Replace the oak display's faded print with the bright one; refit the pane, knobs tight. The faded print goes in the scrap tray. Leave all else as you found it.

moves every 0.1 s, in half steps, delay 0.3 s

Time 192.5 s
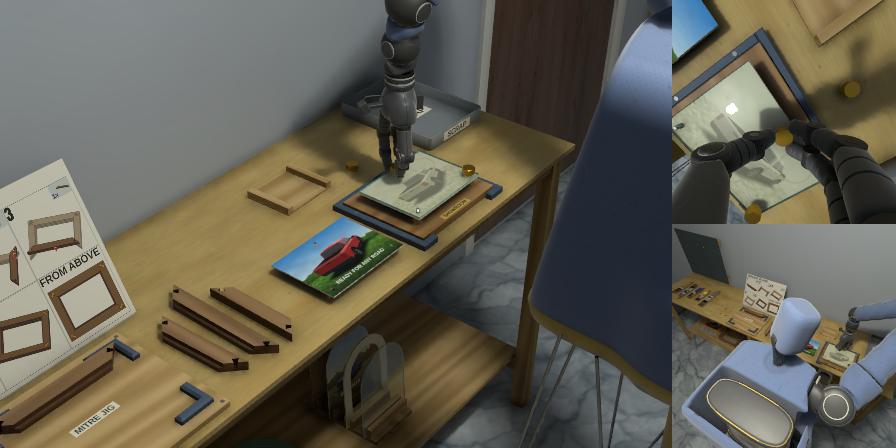C535 R535803737501600500474500597013t500478676i515515677m485513678e606637763

R498496498500516500500t500498500i500502500m500502500e519534527
R497498496500548500500t500497500i500504500m500503500e536578553
R499498496500582500500t500496500i500506500m500505500e556620573
R502498498500598500500t500495499i500508500m500511499e550612562
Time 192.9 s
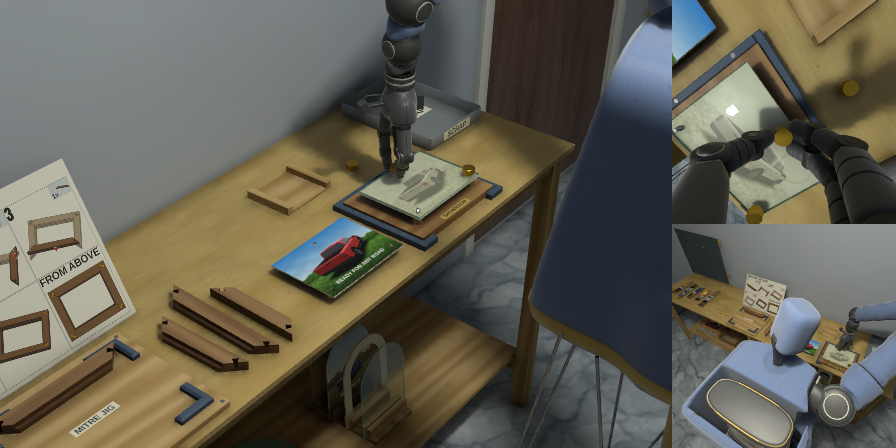C535 R535803737500600500477500597016t500476677i515516678m485514678e608639765

R502500500500602500500t500498500m500511499
R499498496500602500500t500501500i500504500m500507500
R499498494502602500500m500501500e508528513
R501496496502600500500
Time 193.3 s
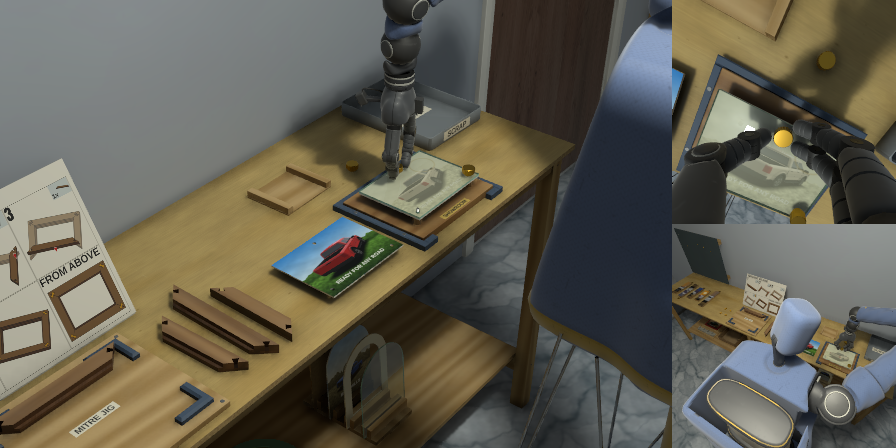C535 R535803737500600499533501594028t500472676i515522678m485522678e617657777

R502498498500600500500e510524510
R502498498500600500500i500501500
R502498498500600500500
R499498496500600500500e508526509
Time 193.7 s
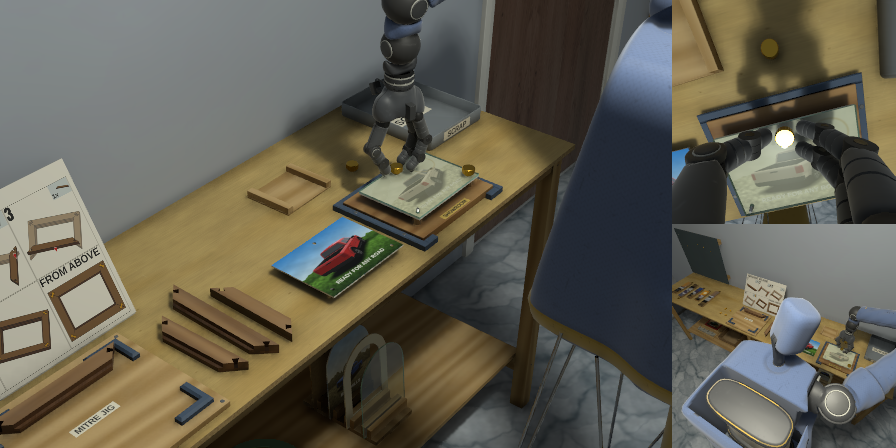C535 R535803737500600500588500548030t500473676i515525678m485526678e620664779

R500498498500600500500
R499498496500600500500e507522507
R502498498502600500500
R500496498502596500500
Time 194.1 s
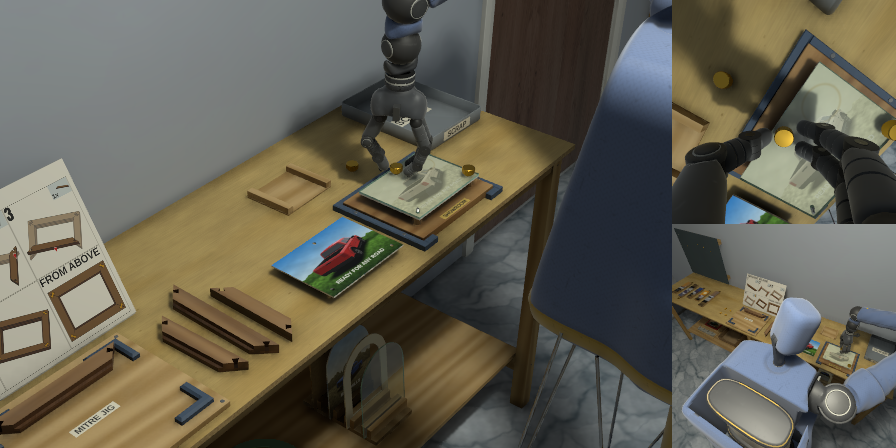C535 R535803737500600499597500477030t500473676i515526678m485526678e622669781

R500496498500592500500e502504502
R502498498500594502500
R499496496500598502500e505508503
R501500496500600500500
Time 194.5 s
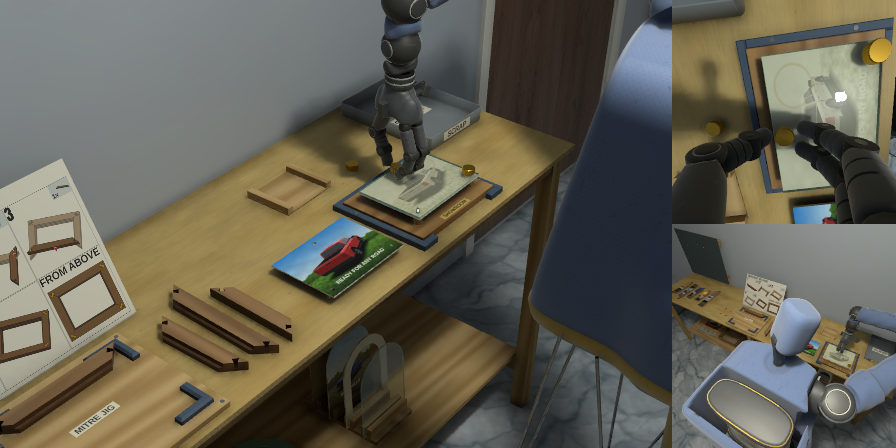C535 R535803737500600500559500419030t500473676i515526678m485526678e623673783

R500498498500600500500
R500498498500600500500e507524507
R502498498500600500500
R499496496500600500500e505518505
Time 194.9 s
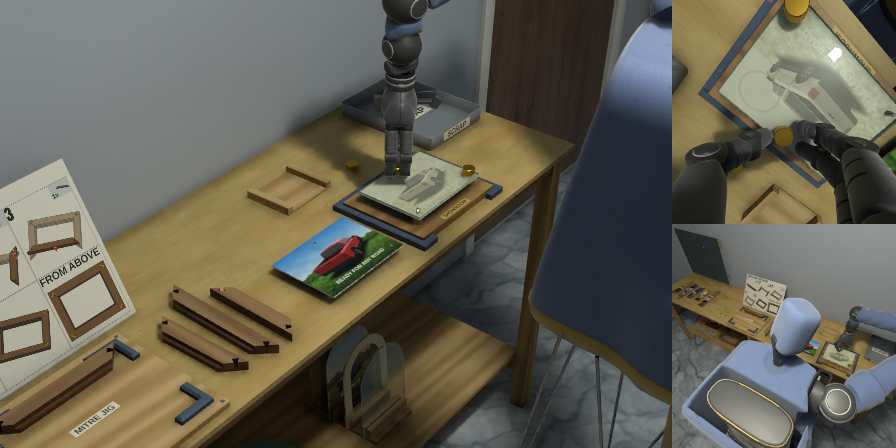C535 R535803737499600500492500400030t500473676i515526678m485526678e623674783

R499498496500600500500
R500496498500600500500e503518504
R502498498500600500500
R500496498500600500500e507518505
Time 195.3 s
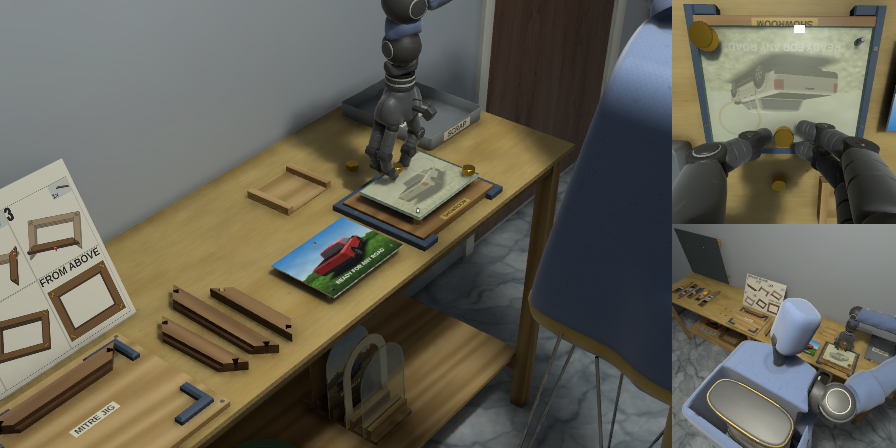C535 R535803737500600500427500431030t500473676i515526678m485526678e624678784

R502498498500600500500
R502498498500600500500e505516503
R499498496500596500500
R499498496500564500500
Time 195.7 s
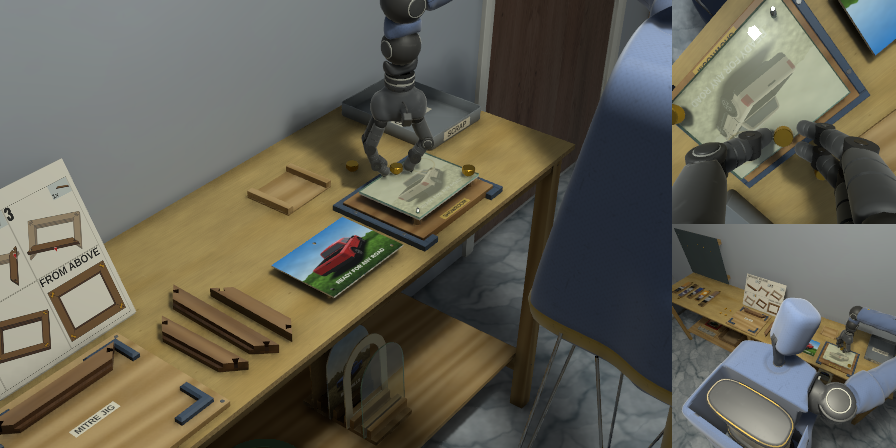C535 R535803737500600500400500497030t500473676i515526678m485526678e625681785

hold
hold
hold
Rt500505500i500496500m500496500e498494498
